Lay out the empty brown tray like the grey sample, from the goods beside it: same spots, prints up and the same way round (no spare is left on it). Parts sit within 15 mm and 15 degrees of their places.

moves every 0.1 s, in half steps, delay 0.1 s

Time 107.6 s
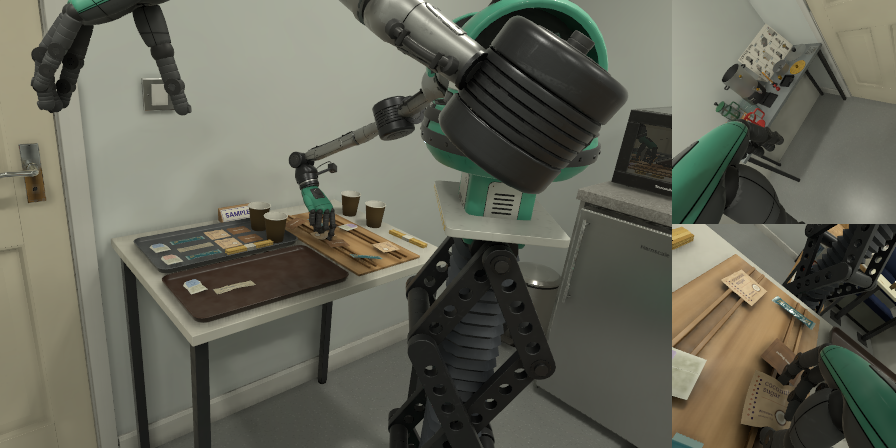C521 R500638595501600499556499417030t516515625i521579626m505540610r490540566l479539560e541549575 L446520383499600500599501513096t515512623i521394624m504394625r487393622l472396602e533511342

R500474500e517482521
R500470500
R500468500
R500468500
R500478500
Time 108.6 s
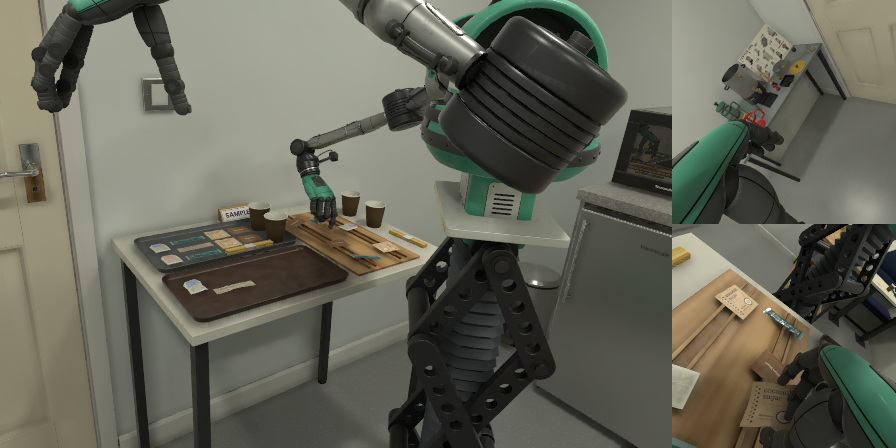C521 R500629595501600499556499417029t516515625i521578626m505540610r490540566l479539560e547544581 L446520383499600500599501513096t515512623i521394624m504394625r487393622l472396602e533511342

R485496480500522500500
R476496467500540500500
R469498456500556500500
R464500448500572500500
R461500447500582500500
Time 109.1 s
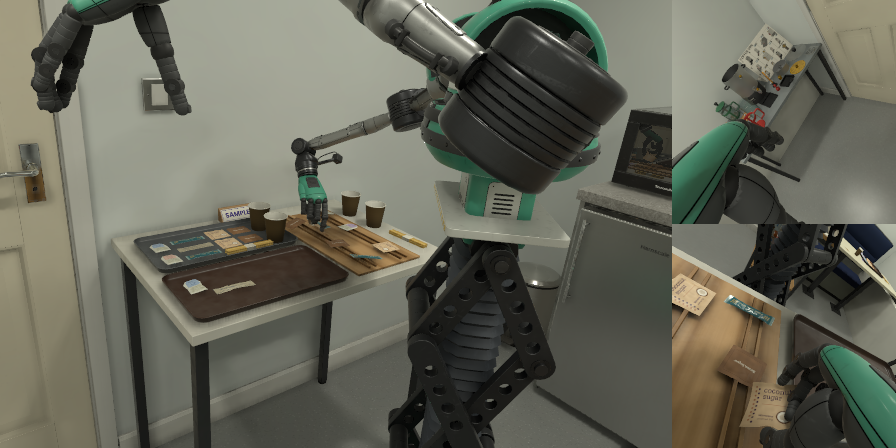C521 R495629588501600500528499404029t516515625i521578626m505540610r490540566l479539560e550544582 L446520383499600500599501513096t515512623i521394624m504394625r487393622l472396602e533511342

R462498449500588500500e557484522
R465498452498592501500e560474525
R468500453499592503500
R469500454501592502500
R470498458500588500500
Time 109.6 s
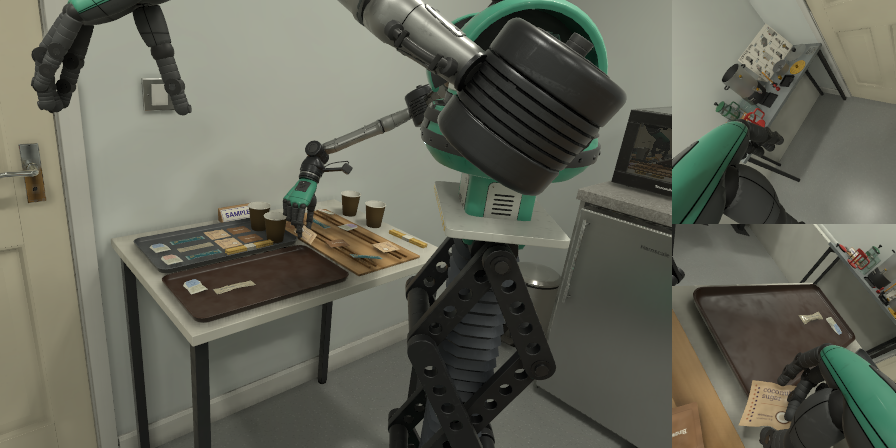C521 R486629576500600500453500412029t516515625i521578626m505540610r490540566l479539560e563541587 L446520383499600500599501513096t515512623i521394624m504394625r487393622l472396602e533511342

R473500461500582500500
R478500466501570502500
R481500473501556502500
R484498476501548502500
R484500476498546501500
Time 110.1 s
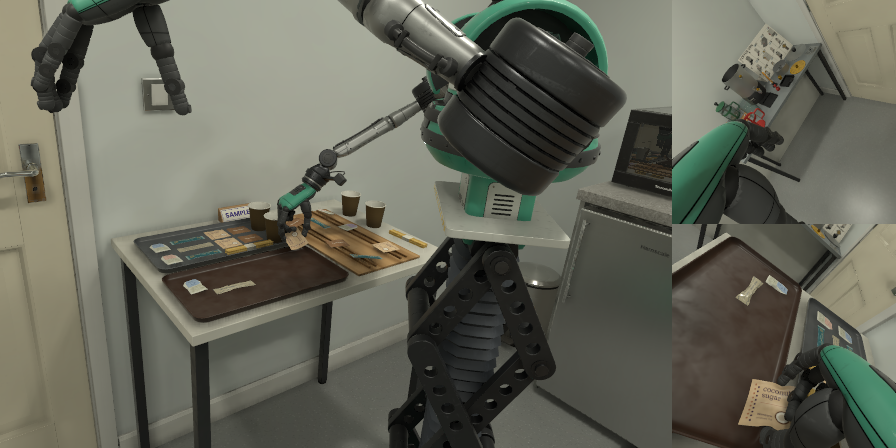C521 R479629567500600500411500455029t516515625i521578626m505540610r490540566l479539560e569534590 L446520382499600500599501513096t515512623i521394624m504394625r487393622l472396602e533511342

R484500472498548501500e513526490
R480500472500552500500e523556478
R479500474502558499500e529578465
R476502473503566501500e523594450
R471502466503578501500
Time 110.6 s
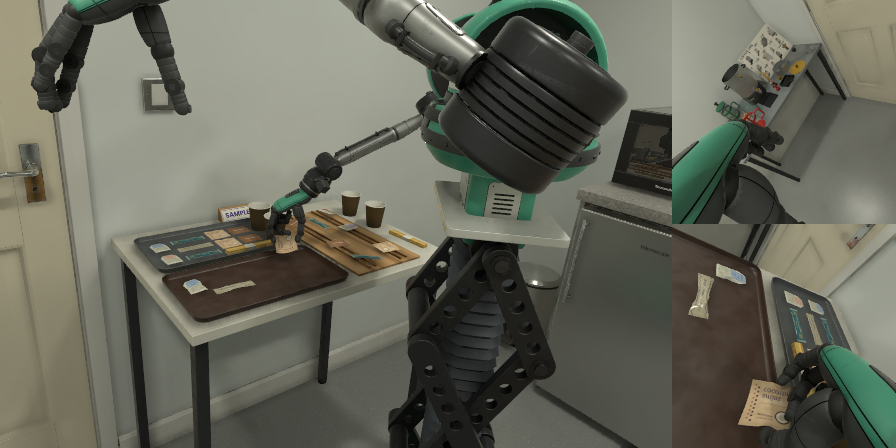C521 R475629560500600500400500498029t516515625i521578626m505540610r490540566l479539560e572543587 L446520383499600500599501513096t515512623i521394624m504394625r487393622l472396602e533511342

R464504459503588501500
R462504453502592499500
R460510449502590499500
R457514448502588499500e424574382
R462522449502580499500e419552390
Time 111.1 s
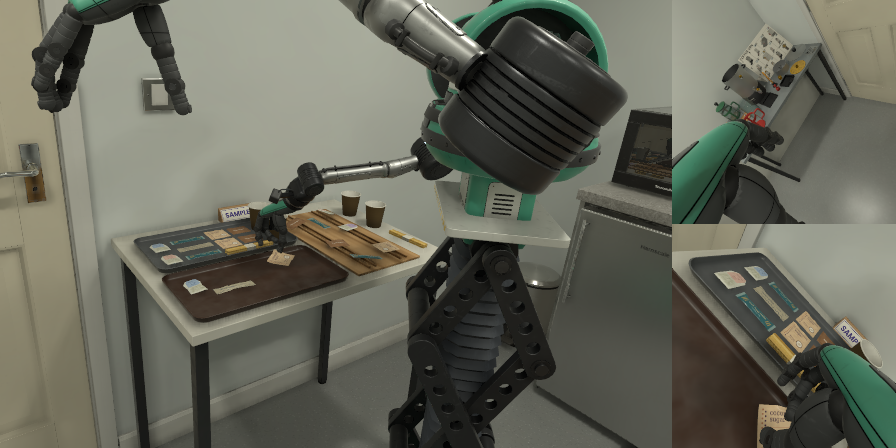C521 R466631550499600500425499566029t516515625i521578626m505540610r490540566l479539560e567570564 L446520383499600500599501513096t515512623i521394624m504394625r487393622l472396602e533511342

R470530458502564499500
R480536472502544499500
R490536487
R498528496500506500500
R502516499
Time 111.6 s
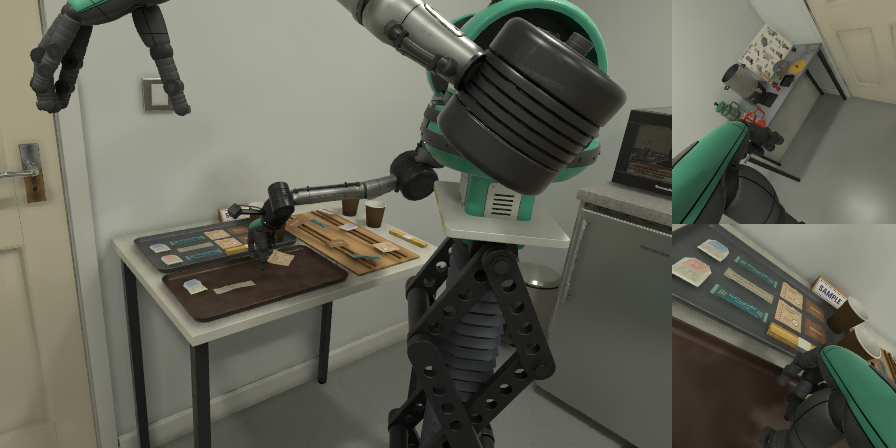C521 R461639542500600502458498591029t516515625i521578626m505540610r490540566l479539560e553577544 L446520382499600500599501513096t515512623i521394624m504394625r487393622l472396602e533511342

hold
R500500500
hold
R500498500t499501500i496500500m500498490
R500486500t499507500i494494500m501503465
R503470501500496500500t499512500i495490500m501504467
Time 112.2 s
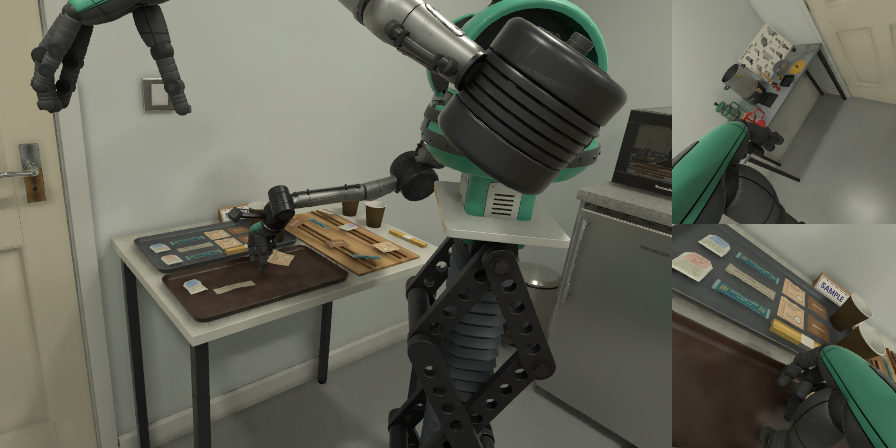C521 R461640542499600501458499591028t516515625i520578626m505539607r490540566l479539560e553578543 L446520382499600500599501513096t515512623i521394624m504394625r487393622l472396602e533511342

R507458508500482500500t499508500i498488500m501506480
R517454515499466498500t500508499i500493499
R530458527499448498500t500504499i500496499
R541468537500434500500t501512497i501490497m500500498r500500498l500500499e573458600
R550480542500426500500t500502500i500498500m500501500r499500500l500499500e580438612
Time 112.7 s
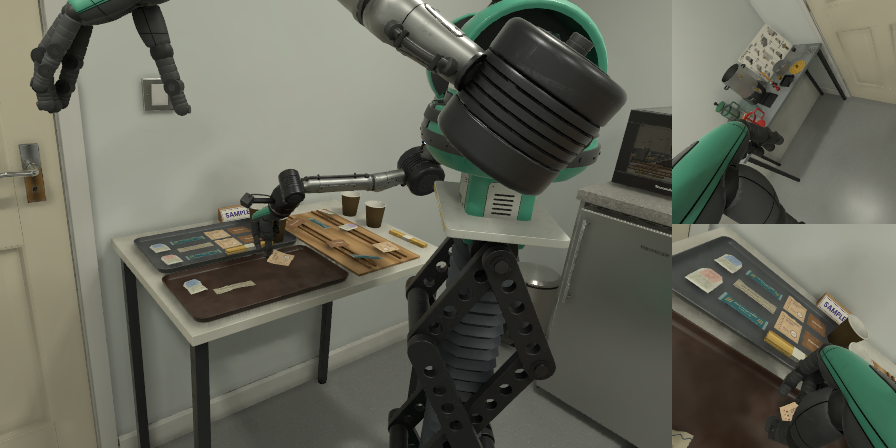C521 R464631545500600501440499580012t515528624i516566625m506543574r490540566l479539560e560575553 L446520382499600500599501513096t515512623i521394624m504394625r487393622l472396602e533511342

R552488544498426501500t500507498i501493498m500500499r500500499l500500499e572420609
R549496541498434501500t499496501i499504501m500500501r500500501l500500501
R541500537498444501500t500504499i500496499m500500499r500500499l500500499
R530510527498460501500t500495502i499504502m500500501r500500501l500500501
R520514518500476500500
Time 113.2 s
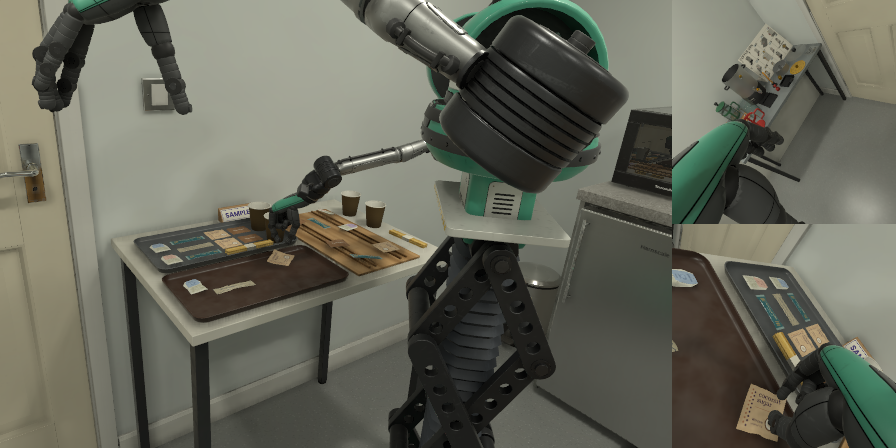C521 R475628555499600501405499533005t515533623i516561624m506543574r490540566l479539559e576558577 L446520383499600500599501513096t515512623i521394624m504394625r487393622l472396602e533511342

R511514511499488498500
hold
hold
hold
R496500495500492500500
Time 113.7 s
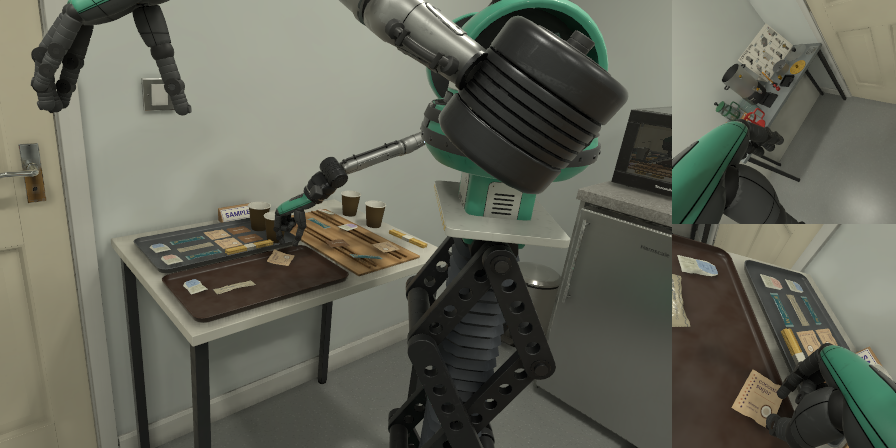C521 R478630558499600501402499521010t515529625i515564626m506543574r490540566l478539560e577553581 L446520383499600500599501513096t515512623i521394624m504394625r487393622l472396602e533511342

R492500490501480502500
R490506487500460500500
R490512485498444501500
R491518489498434501500
R493522492498432501500
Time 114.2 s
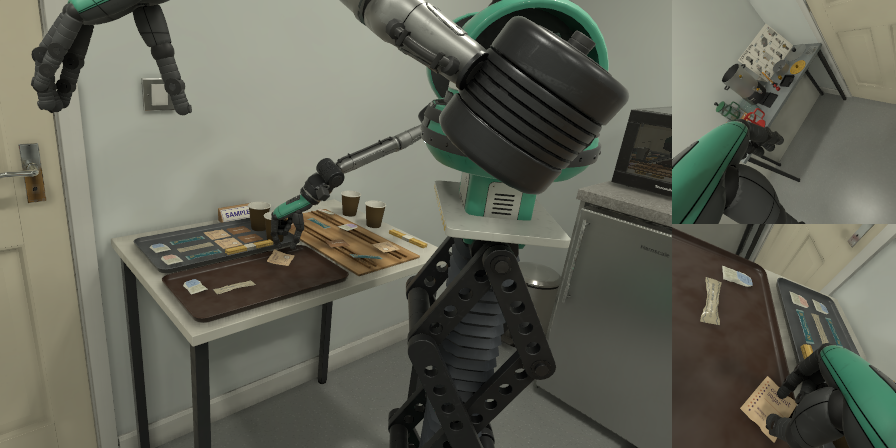C521 R476631555500600500400500496010t515529625i515564626m506543574r490540566l478539560e573549583 L446520382499600500599501513096t515512623i521394624m504394625r487393622l472396602e533511342

R495522498500442500500
R496522502501458502500
R500526500501476502500e478500498
R502526499
R502518499
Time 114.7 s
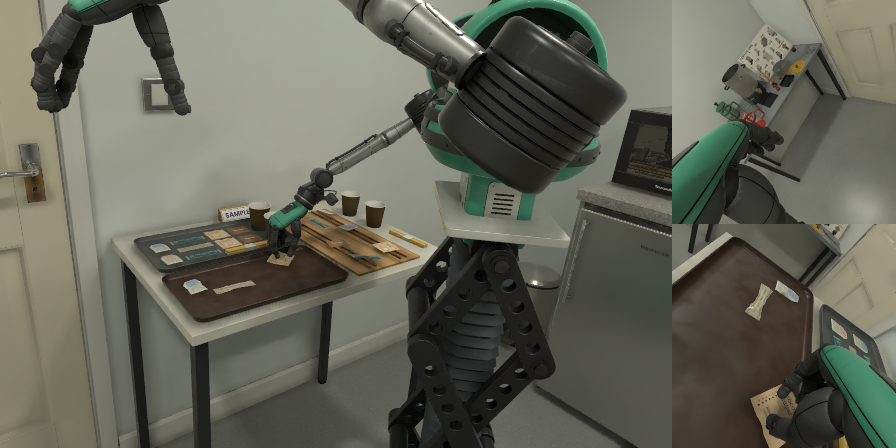C521 R475638554499600500411499454010t515529625i515564626m506543574r490540566l478539560e564545585 L446520383499600500599501513096t515512623i521394624m504394625r487393622l472396602e533511342

hold
hold
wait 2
R498502501
hold
R500500500
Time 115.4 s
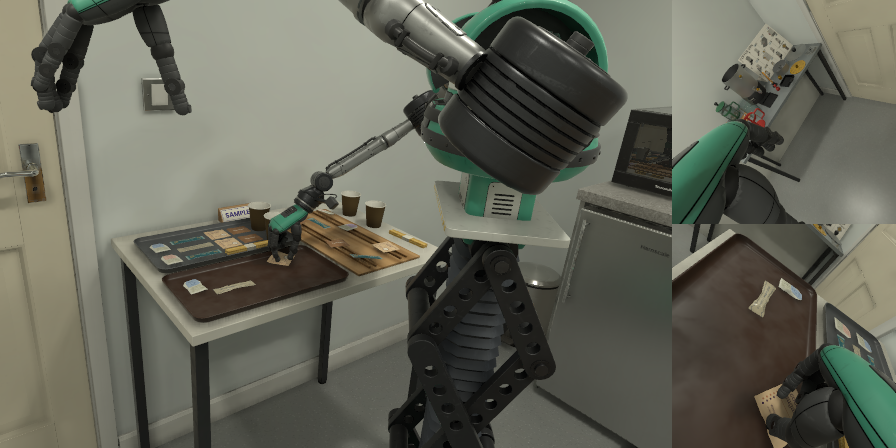C521 R475640554499600500411499454010t515529625i515564626m506543574r490540566l478539560e563546585 L446520383499600500599501513096t515512623i521394624m504394625r487393622l472396602e533511342

hold
hold
hold
R500502500
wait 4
R500502500
R500504500t500500499
Rt499500499
hold
hold
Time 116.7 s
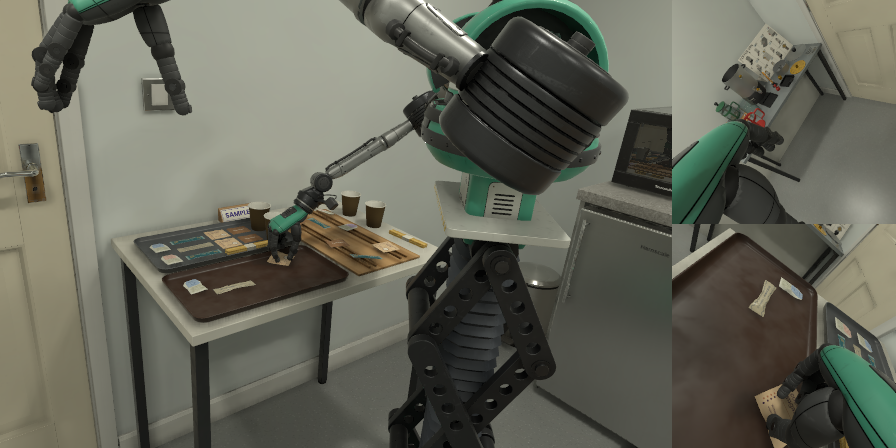C521 R475640554499600500411499454010t515529624i515564626m506543574r490540566l478539560e563546584 L446520382499600500599501513096t515512623i521394624m504394625r487393622l472396602e533511342

hold
Rt500501500
R500500500i500501499
R497500497499504498500
R493500492499510498500i499501500
R486500486500518500500i500501500
R484500481500524500500t501506499i501494499m500500499r500500498l500500499
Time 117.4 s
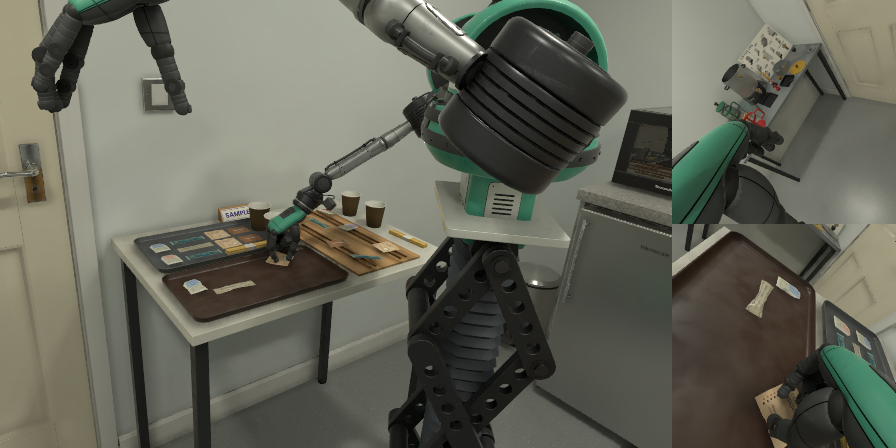C521 R474640553500600500409500458010t515529624i515564625m506544574r490540566l478539560e563547584 L446520383499600500599501513096t515512623i521394624m504394625r487393622l472396602e533511342

R480500478500526500500t501513497i502488497m500500497r500500497l501500497
R479500480500526500500t502514496i502487496
R479500480501528502500t501508498i501493498m500500497r500500497l501501497
R478500479501528502500t500501500i500500501m500500497r500500497l501500497
R478500479500528500500t499489503i498511503m500500502r500500502l500500502
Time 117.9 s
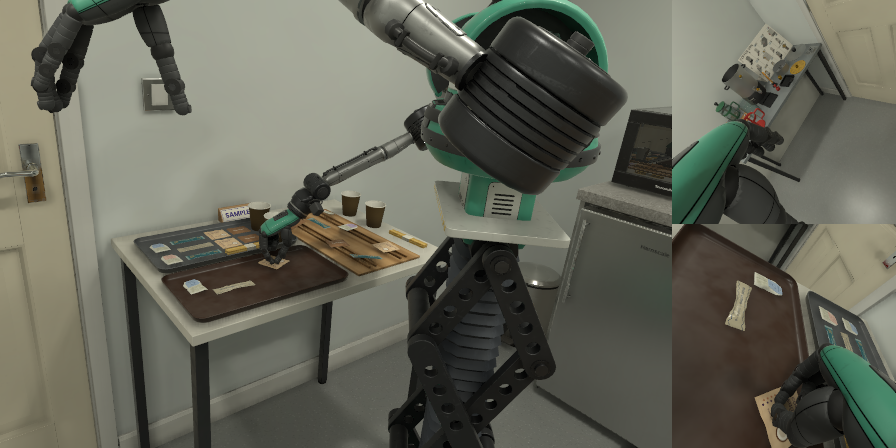C521 R469641548499600500402499480000t516541621i517553622m507544571r490540563l479540556e564554579 L446520383499600500599501513096t515512623i521394624m504394625r487393622l472396602e533511342

R479498480500528500500t499489503m500499503r500501504l500500502
R479498480500528500500l500500502
R480498478501528502500i499504501m500500502r500500502l500500502
R478500479501528502500
R481500480502528499500
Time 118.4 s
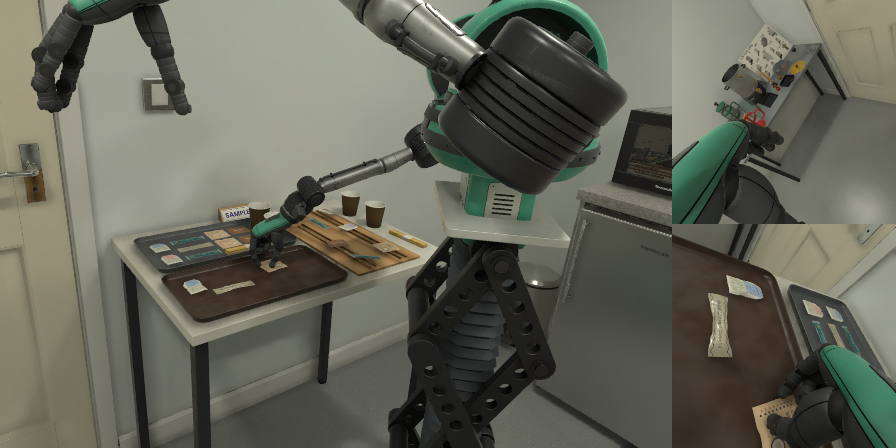C521 R464640543499600500400499505009t515530625i515564625m507543574r491540566l479539559e564564571 L446520383499600500599501513096t515512623i521394624m504394625r487393622l472396602e533511342

R479500480502526499500
R479500480500524500500
R482500483500520500500
R488498487500516500500
hold
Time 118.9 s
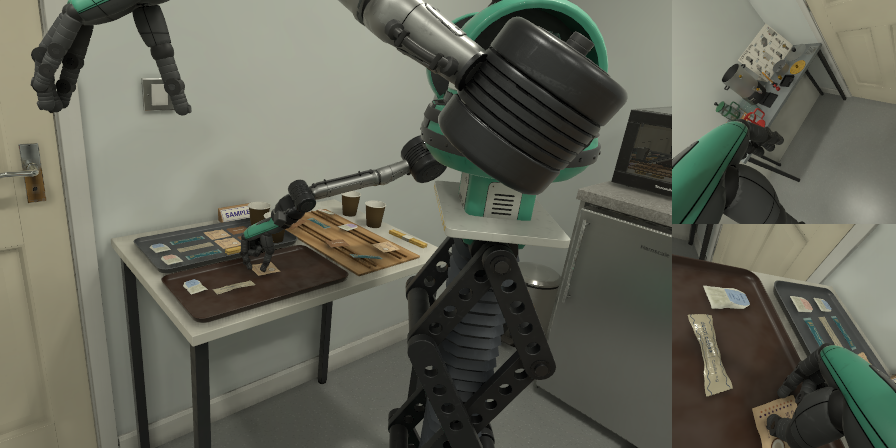C521 R459641538499600500403499526010t515529625i515565626m507543574r491540566l479539560e561571561 L446520382499600500599501513096t515512623i521394624m504394625r487393622l472396602e533511342

hold
hold
R500496500
R503494501
R510492504
R519494510
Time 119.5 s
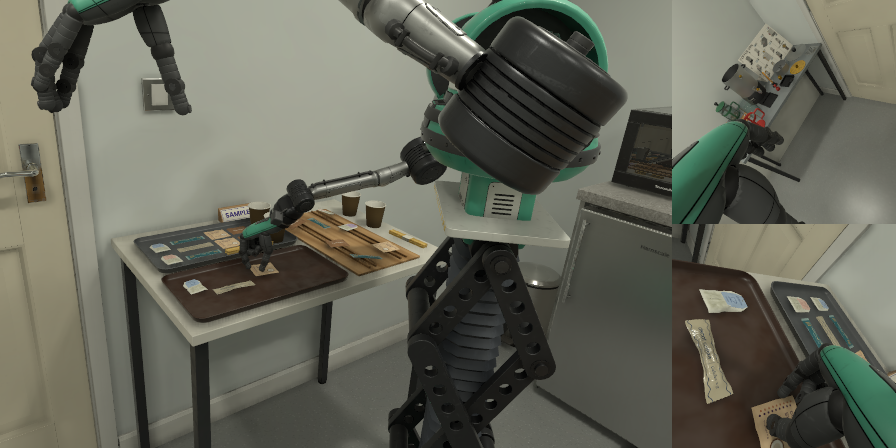C521 R459640538499600500404499528010t515529625i515565626m507543574r491540566l479539560e561572560 L446520383499600500599501513096t515512623i521394624m504394625r487393622l472396602e533511342

R524498512
R524504512
R516508507
R506508504
hold
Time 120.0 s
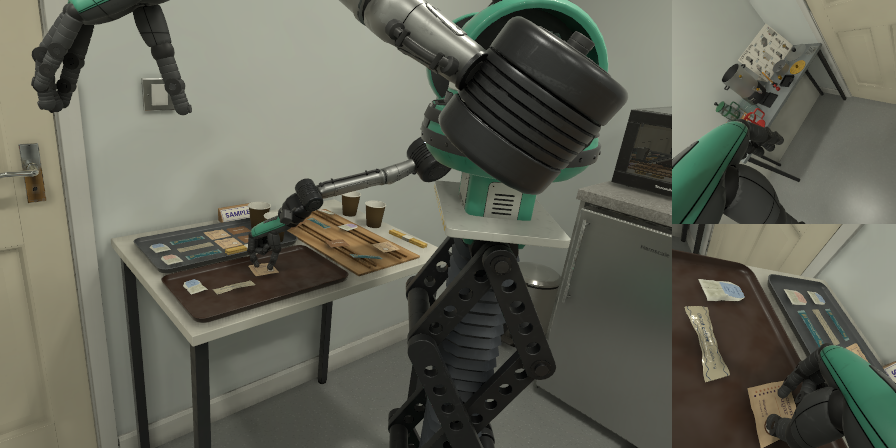C521 R464640540499600500404499528010t515529625i515565626m507543574r491540566l479539560e565570563 L446520383499600500599501513096t515512623i521394624m504394625r487393622l472396602e533511342

hold
hold
hold
R500502500
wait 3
Ri500499500
R500502500
hold
hold
R498504501500496500500
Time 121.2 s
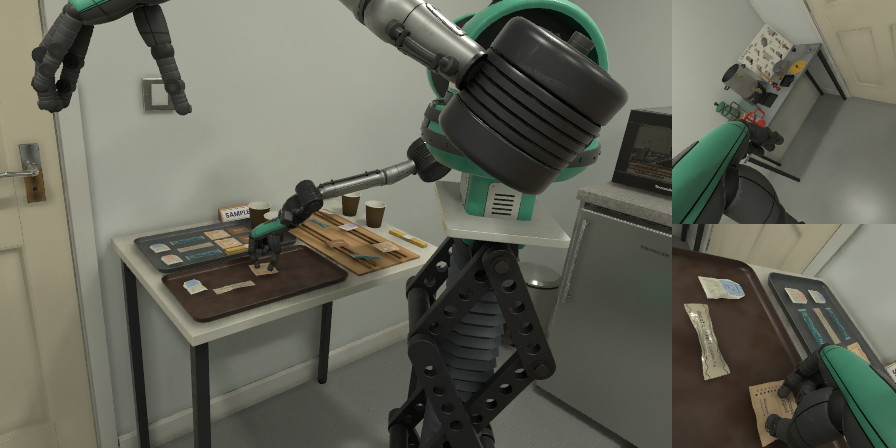C521 R464641540499600500404499528010t515529625i515564626m507543574r491540566l479539560e565571562 L446520383499600500599501513096t515512623i521394624m504394625r487393622l472396602e533511342

R494504502500492500500i500500499
R493504503500490500500t501500499
R491504504500490500500t501501499
R491504504500490500500
R488502503501490502500i500501501
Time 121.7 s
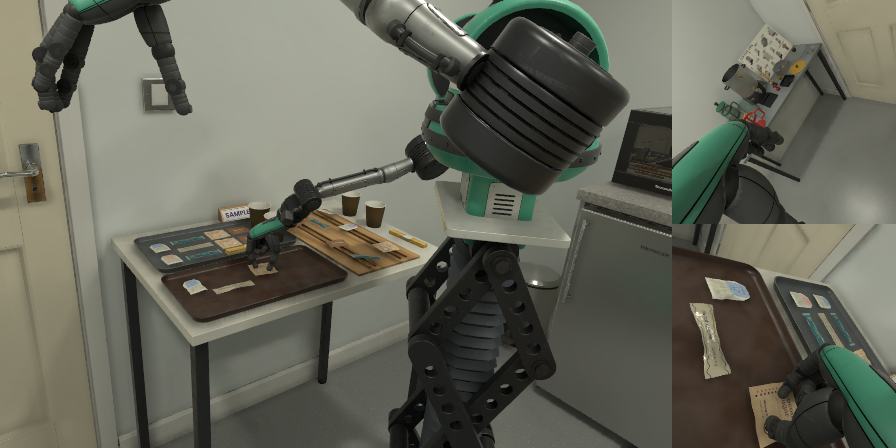C521 R462641541499600500402499521011t516528624i515564625m507543574r491540566l479539560e564570564 L446520382499600500599501513096t515512623i521394624m504394625r487393622l472396602e533511342

R490502502501488502500t500503500
R490502502500488500500
R490502502500488500500t499503500
R491502504500490500500t499503500
R491502504501490502500
